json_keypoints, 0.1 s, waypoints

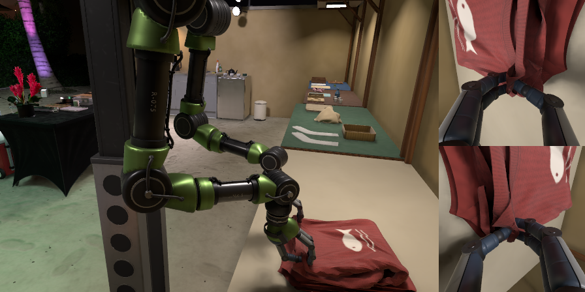R 409 -99 882, 63 0 -78, 78 0 63, 0, tips 0 -6 142, 12 9 145, -12 8 145. L 405 109 880, 64 0 -77, -77 0 -64, 1, tips 0 8 142, 12 -10 145, -12 -10 145. Base. Camera 250 -807 1448, -12 94 -32, 99 12 1
{"right": {"points": [333.7, -98.4, 975.6, 401.1, -98.5, 875.8, 416.7, -98.5, 888.3], "thumb": [0.0, -6.0, 141.5], "index": [11.5, 9.4, 144.6], "middle": [-11.5, 8.4, 144.9]}, "left": {"points": [328.6, 108.8, 972.2, 396.8, 109.1, 872.9, 413.2, 109.1, 886.4], "thumb": [0.0, 8.4, 141.9], "index": [11.5, -10.1, 145.0], "middle": [-11.5, -9.6, 144.6]}, "base": [0.0, 0.0, 0.000]}

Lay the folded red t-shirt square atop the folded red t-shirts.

{"right": {"points": [329.1, -100.1, 974.8, 397.6, -99.6, 875.8, 413.1, -99.6, 888.6], "thumb": [0.0, 8.0, 134.3], "index": [11.5, -3.4, 139.2], "middle": [-11.5, -5.1, 138.8]}, "left": {"points": [327.0, 110.1, 971.2, 396.1, 110.4, 872.6, 411.4, 110.4, 885.3], "thumb": [0.0, -6.0, 134.8], "index": [11.5, 3.8, 138.8], "middle": [-11.5, 2.9, 138.9]}, "base": [-0.1, -0.2, 0.000]}
